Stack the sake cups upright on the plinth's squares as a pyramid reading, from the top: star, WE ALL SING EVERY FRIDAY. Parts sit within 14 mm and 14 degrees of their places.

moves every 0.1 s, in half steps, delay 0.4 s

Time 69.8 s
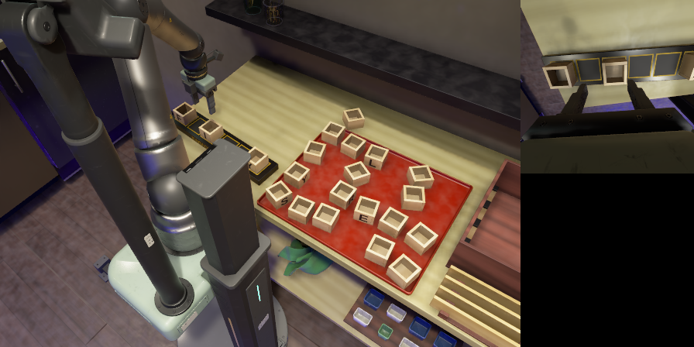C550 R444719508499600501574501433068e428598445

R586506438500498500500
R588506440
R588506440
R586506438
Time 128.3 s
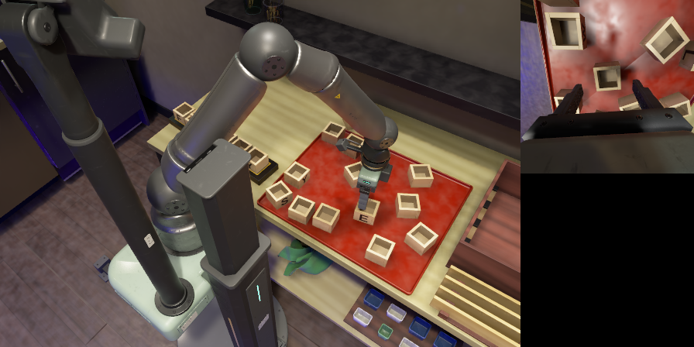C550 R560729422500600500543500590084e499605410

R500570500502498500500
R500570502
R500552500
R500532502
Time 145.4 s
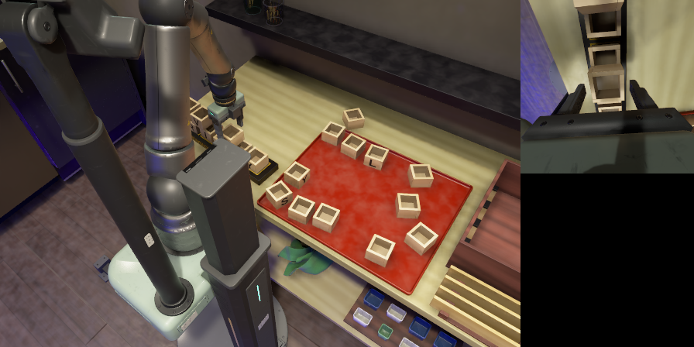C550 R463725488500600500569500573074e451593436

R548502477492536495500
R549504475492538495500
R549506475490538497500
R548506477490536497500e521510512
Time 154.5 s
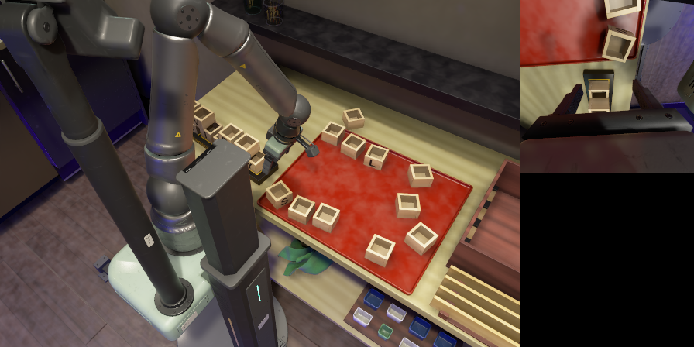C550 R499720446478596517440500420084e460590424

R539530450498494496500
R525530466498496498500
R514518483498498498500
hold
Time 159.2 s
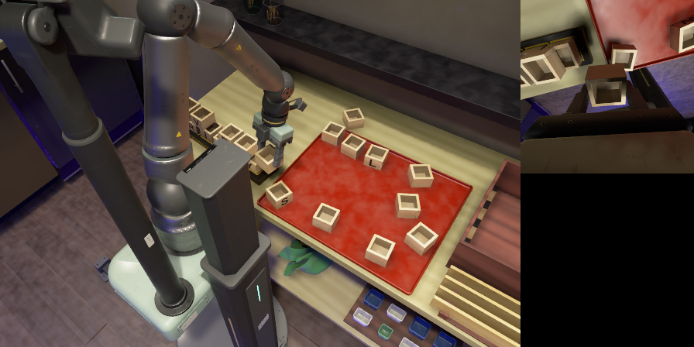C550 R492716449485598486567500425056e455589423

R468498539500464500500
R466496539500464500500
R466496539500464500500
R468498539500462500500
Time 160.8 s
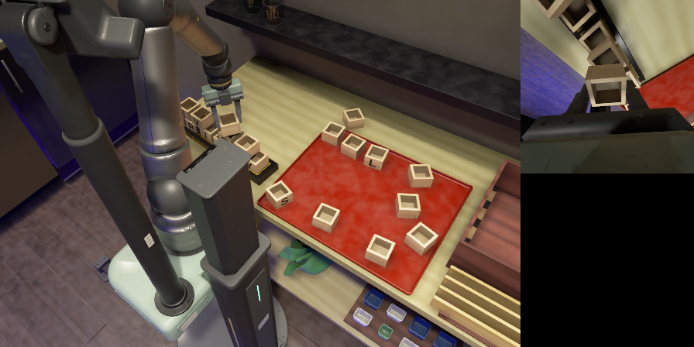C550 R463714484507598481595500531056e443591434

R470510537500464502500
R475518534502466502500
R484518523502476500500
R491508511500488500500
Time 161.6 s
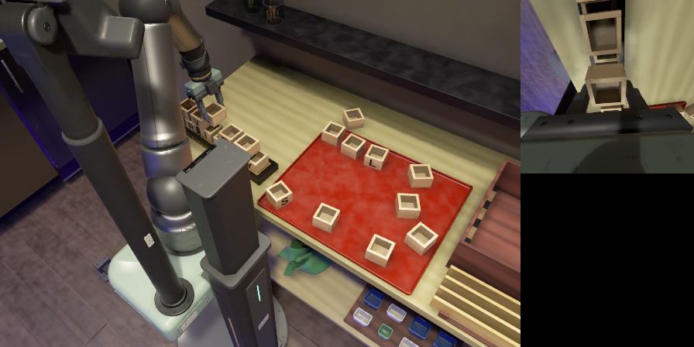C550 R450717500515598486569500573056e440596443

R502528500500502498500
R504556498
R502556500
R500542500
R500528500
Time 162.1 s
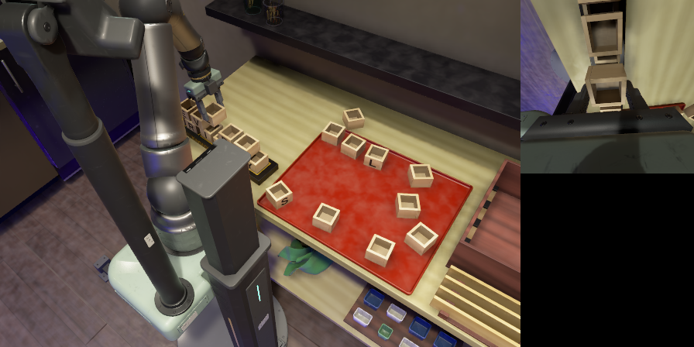C550 R450718500515598486568500573056e440596443

R500520500
hold
R500504500500500500518
R500502500
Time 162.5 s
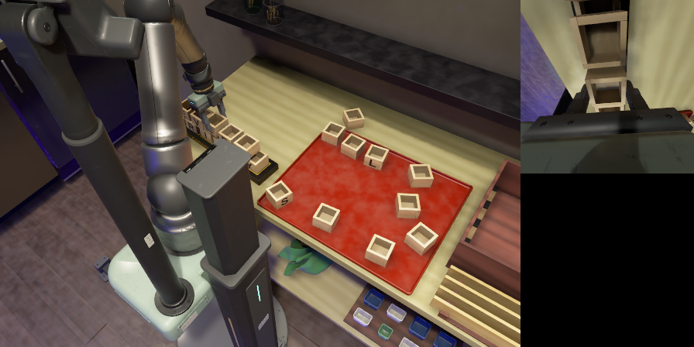C550 R451729500515598486569500573056e439601451

hold
hold
hold
hold
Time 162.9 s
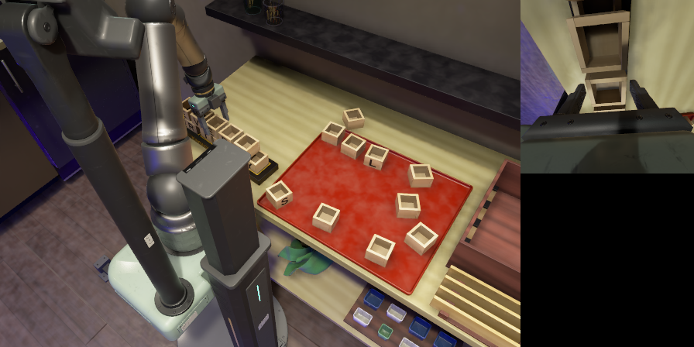C550 R451731500515598486569500573074e439602452

R500476500
R502450496
R520438480
R540442462500498500500
R558460445502496502500
R569480432502496504510
R573494429502498502500
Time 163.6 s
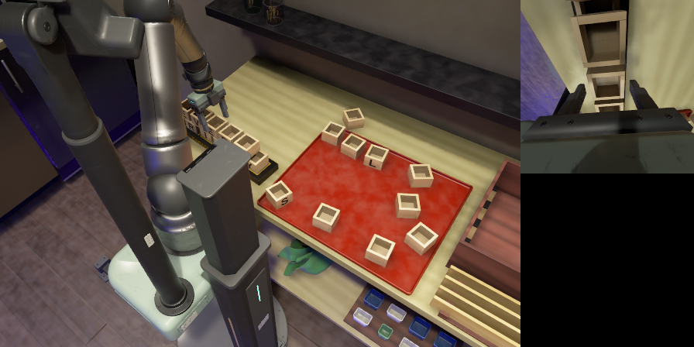C550 R451726500515598486569500573074e439600449

R571502429502498502500
R571506431502496502500
R573506431502496502500
R573506431502496502500
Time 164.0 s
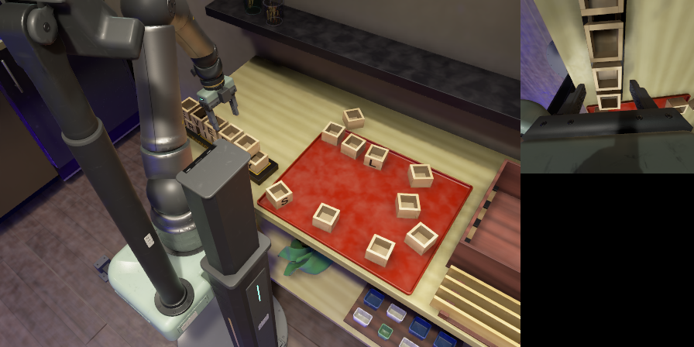C550 R463717488514598488567500574082e444592435

R573506429504496502500
R573506429502496502500
R571506431502496502500
R571506431502498502500
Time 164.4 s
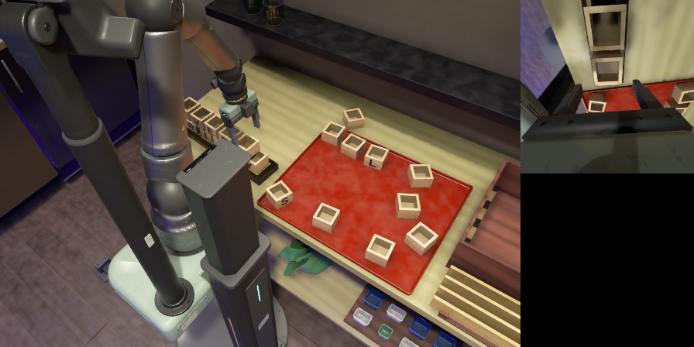C550 R479718472512599490565500576084e449589426

R573506431502498502500
R573506429502496502500
R573506429502496502500
R571506429502496502500
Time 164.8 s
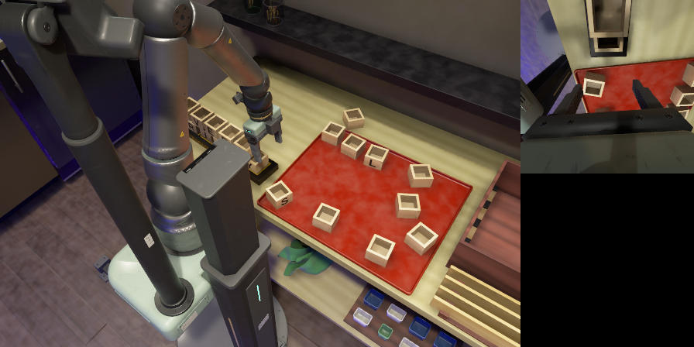C550 R495719456510599492563500578084e455588420

R573506431502496502500
R573506431502496502500
R573506429502496502500
R571506429502496502500
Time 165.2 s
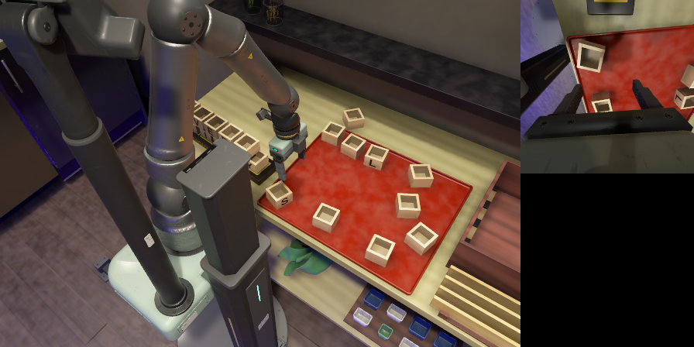C550 R512720440508600494561500579084e462588417

R571506431502496502500
R571506431502496502500
R573506431502496502500
R573508429502496504500e558526465
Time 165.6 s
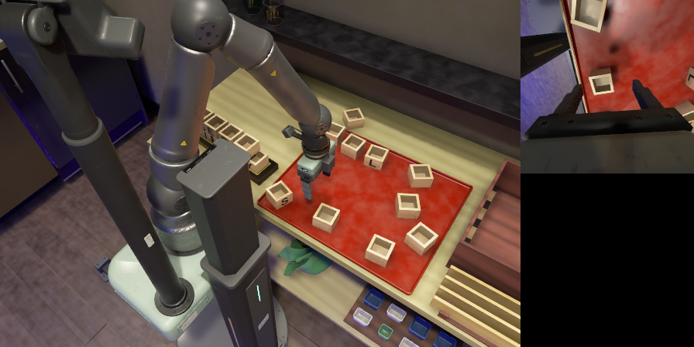C550 R528722424506600496559500581084e472591413

R573510431e558528465
R569514432502498502500e556532483
R562518438502496502500e554538501
R549524451e548538507
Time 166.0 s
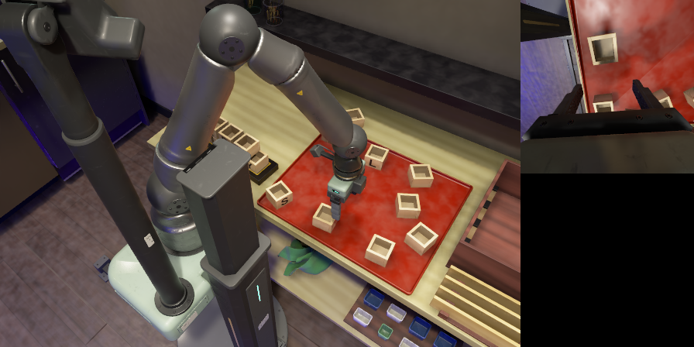C550 R544723409504600498556500583084e484595408

R533526469502498500500e538530506
R517516486
hold
hold
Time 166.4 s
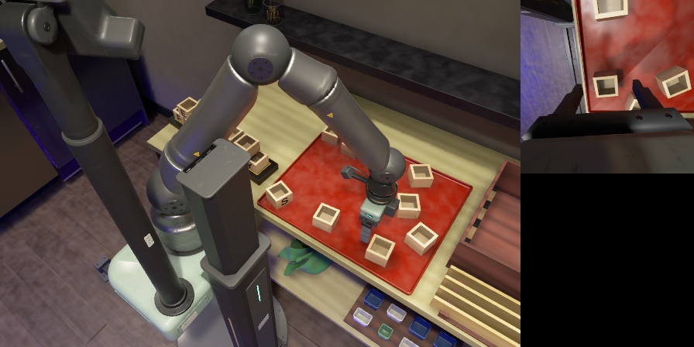C550 R559726394501600500554500584084e497602404

hold
R500502500
hold
R500520500
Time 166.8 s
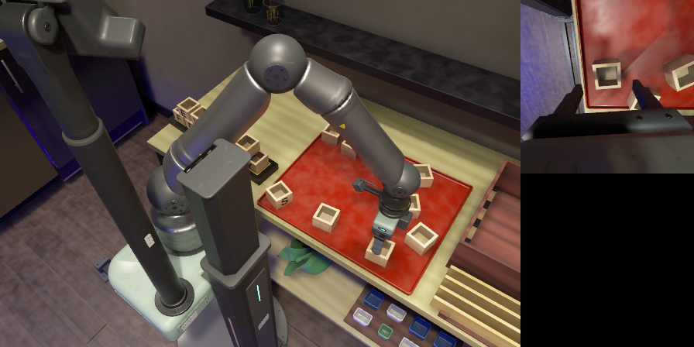C550 R564730389500600501553499585084e502607404

R500554500498500502500
R500570500e541540512
R500560500e533536509
R500540500
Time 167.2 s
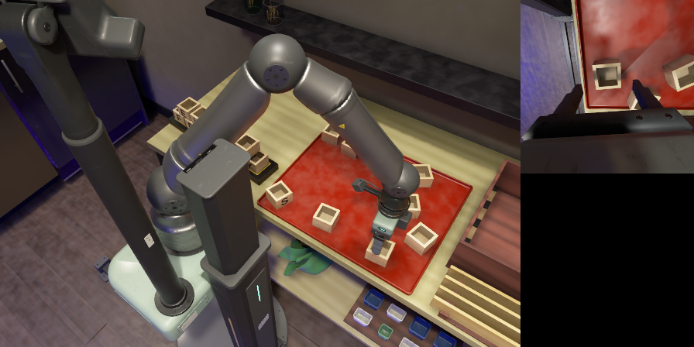C550 R564730389501600500553499585084e502607404

R500524500
R500512500
hold
hold
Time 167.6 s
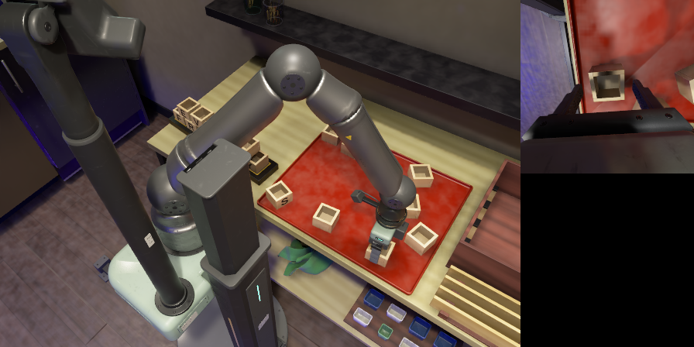C550 R564743389500600499553501585084e509614406

R500500500500500500460
R500500500500500500460
R500500500500500500460
R500500500500500500490
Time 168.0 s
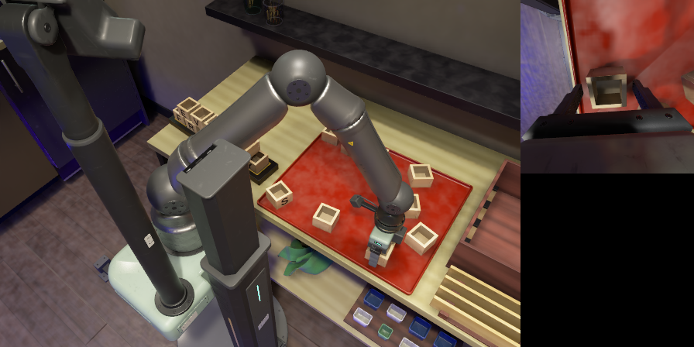C550 R564746389500600500553501585084e511616405

R500500500500500500490
R500500500500500500490
R500496500
R500474500500504500500
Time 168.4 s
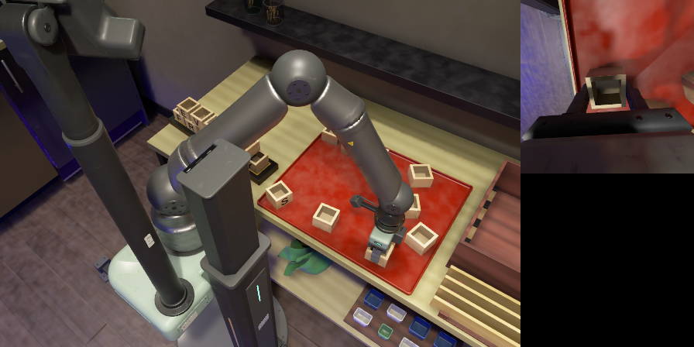C550 R564746389500600500553500585056e511616405

R498450504500512500500e472468499
R482434516500520500500e455454504
R465428533500528500500
R447442553500532500500
R433460566500534502500
R427474569500534502500
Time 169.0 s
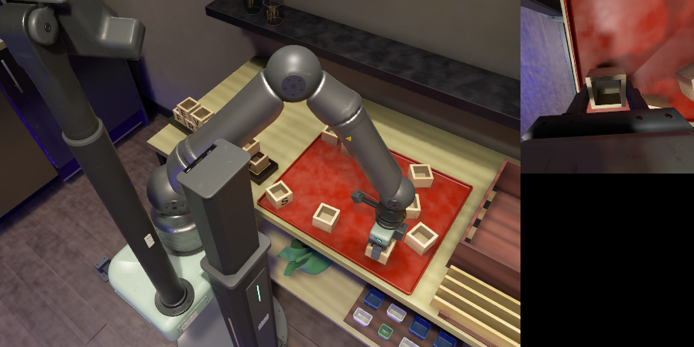C550 R564741390500600500557500582056e508612405

R427480571500532502500
R427484573500532500500
R427486573500532500500
R425486573500532502500
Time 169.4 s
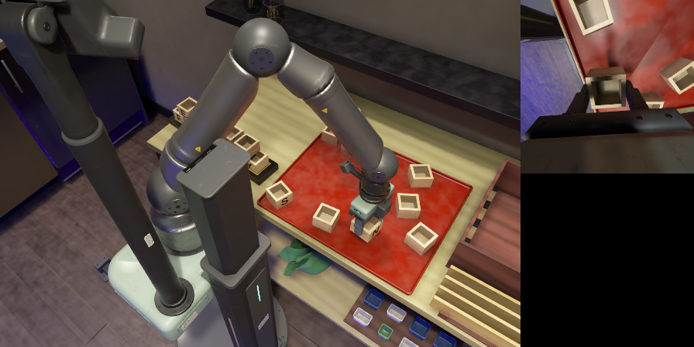C550 R553728400500600500575500567056e494601412

R427486573500534502500
R427486571500534500500
R425486571500532500500
R425486573502532500500
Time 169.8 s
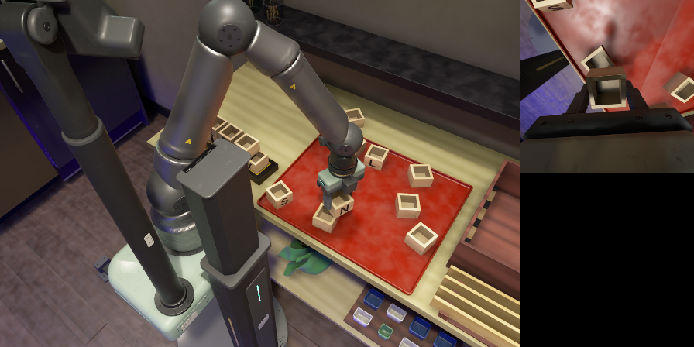C550 R536724416500600500589500546056e479595418

R427486573502534500500
R427486571500534502500
R427486573500534502500
R427486573500534500500
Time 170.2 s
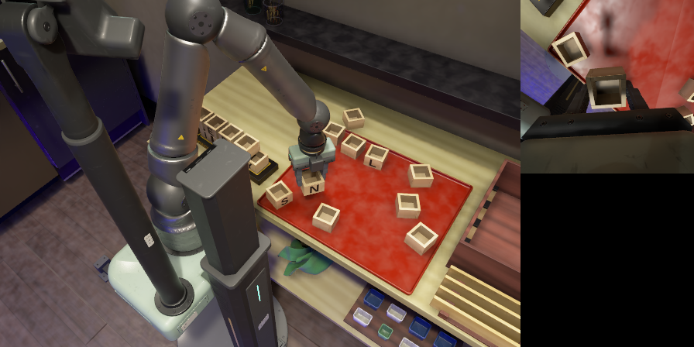C550 R519721433500600499598500522056e465590421

R425486573500532500500
R427486573502532502500
R427486573502534502500
R425486571500534500500
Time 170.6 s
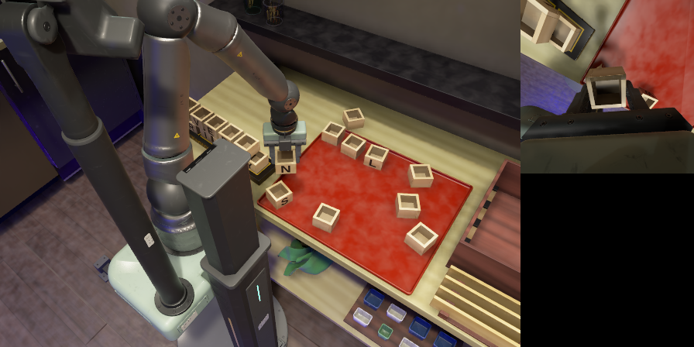C550 R503718449500600500600500496056e454588421

R425486573500534500500
R425488573500534502500
R427488573502532500500
R429492571502532500500
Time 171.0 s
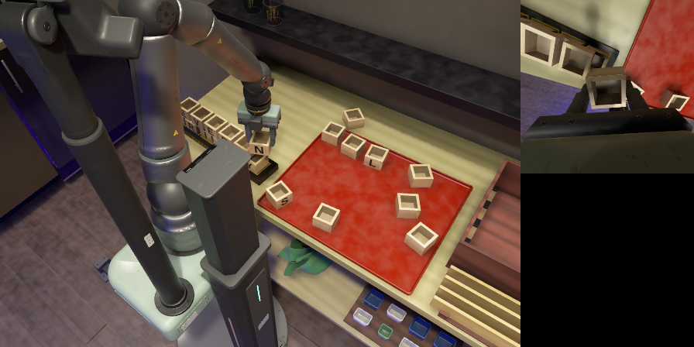C550 R486715465500600500596500471056e447587422

R433498566500532500500
R447510553500526502500
R462518537502518502500
R482514518502510500500
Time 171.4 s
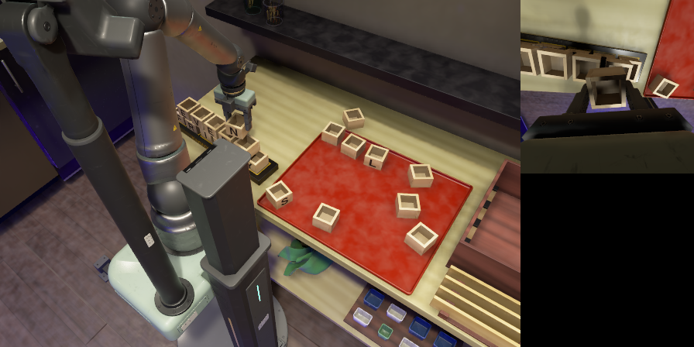C550 R469712482500600500586500448056e440588426

hold
hold
hold
R500518498
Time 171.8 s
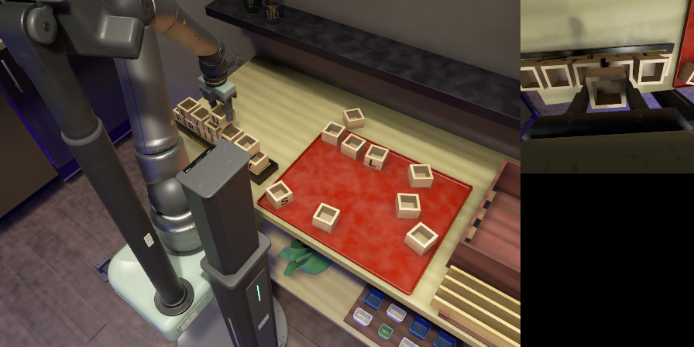C550 R457713494499600500574501432056e434591433

R500536498498500500500
R502532500
R500520500
R500510500
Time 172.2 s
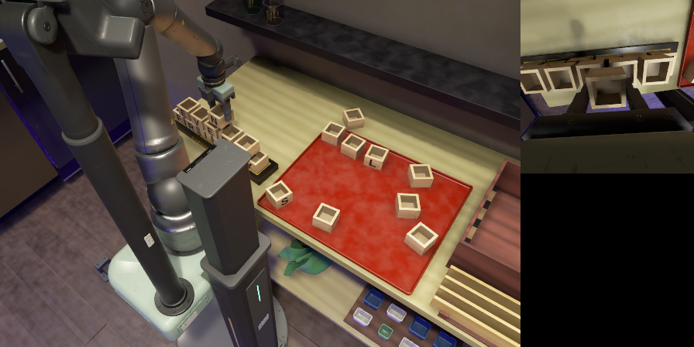C550 R457714494500600501573501431056e433592434

R500506500500500500518
hold
R500500500
hold
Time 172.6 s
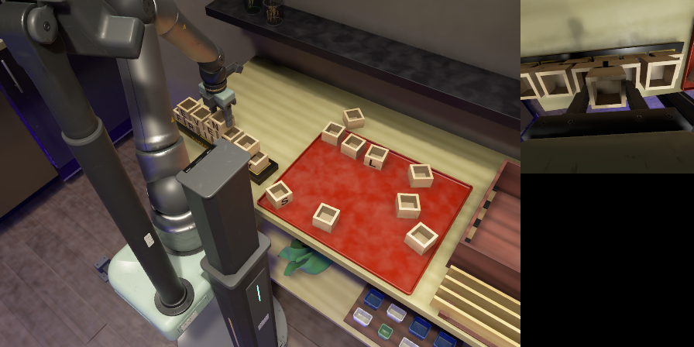C550 R457720494500600500573500431056e433594439

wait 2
R500476500
R502450498
R509432487500502502500
R523432472498504502500
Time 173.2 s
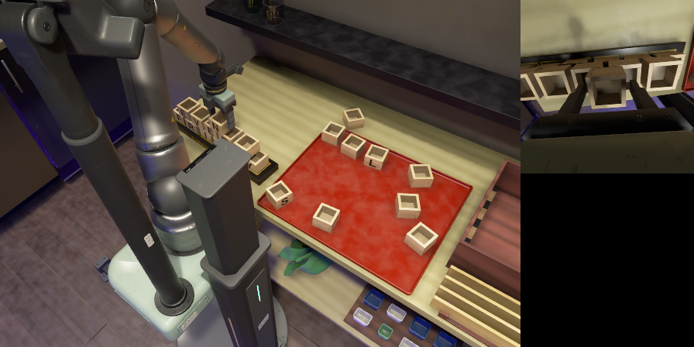C550 R457721494500600500573500431074e433594439

R541458450496506504500
R555490433493508505510
R563514426493510505500
R561524426493510505500
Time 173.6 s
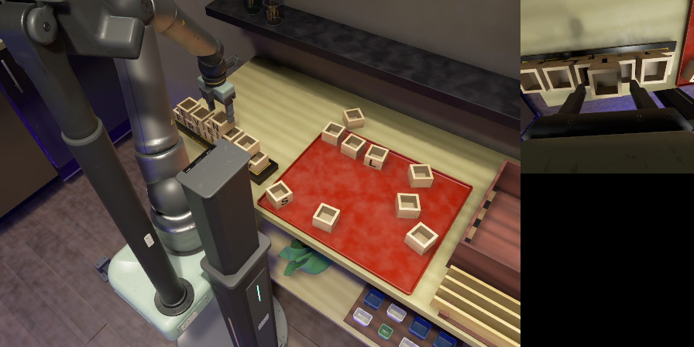C550 R457711493499600500572500431074e434591432

R561530428493508505500
R561534428495508506500
R559534427495510506500
R559534427495510506500
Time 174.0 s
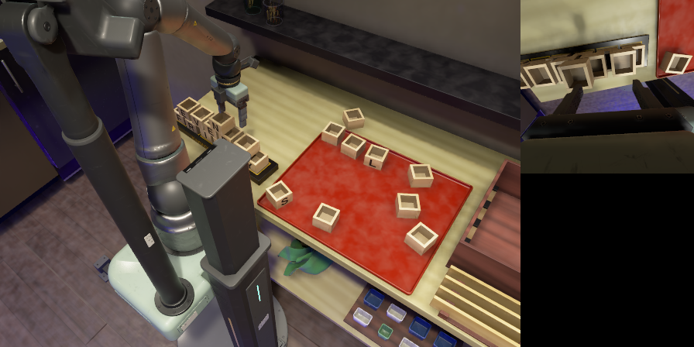C550 R469707479496600496568500427084e439587423

R559536431496508504500
R559538431494508503500
R555540433493508505500
R552542439495508506500
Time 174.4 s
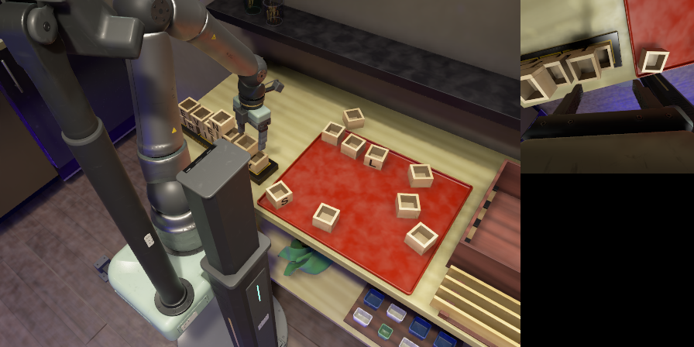C550 R482714463490599493563501422084e445588425

R538540456498508504500
R525536472498506502500
R511520487
R502506496
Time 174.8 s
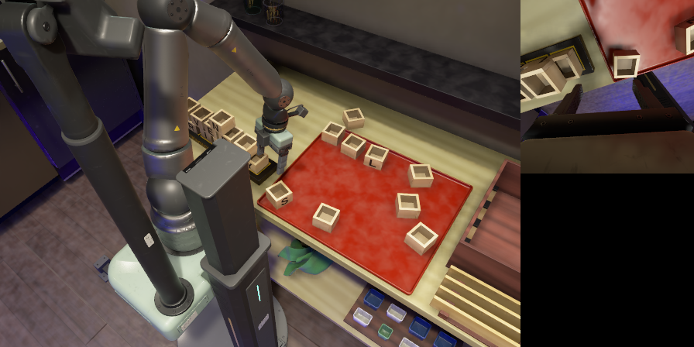C550 R495723447486598490557500418084e454592433

R498500498500500500500
R500500500
R500506500
R494534497
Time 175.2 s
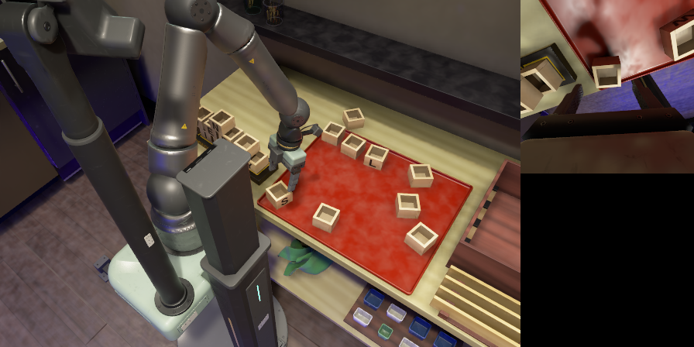C550 R501730440483598489554500416084e463597439

R489562493
R489564493
R491550493
R492532495
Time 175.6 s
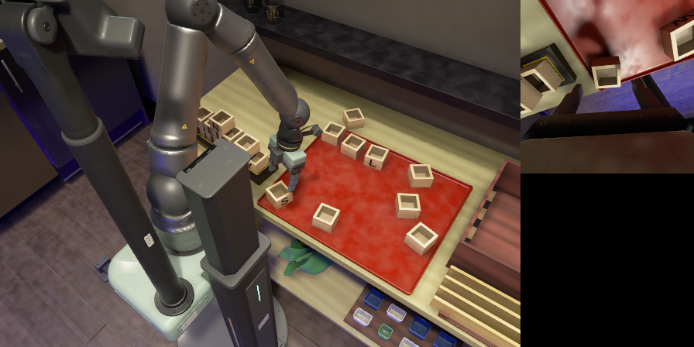C550 R501731440483598489554500416084e463597440

R496518498
R500508500500500500500
hold
hold
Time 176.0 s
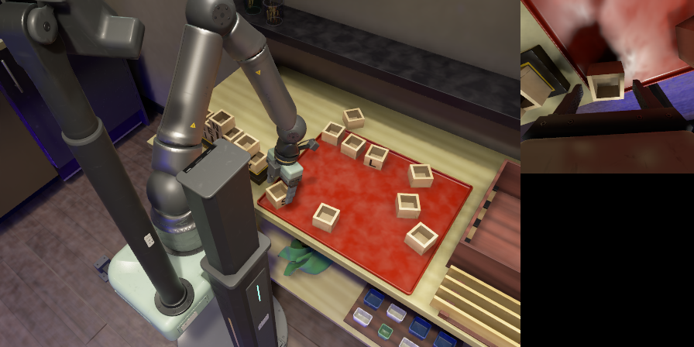C550 R499744439483598489554500416084e471604446

R500500500500500500460
R500500500500500500460
R500500500500500500460
R500500500500500500490
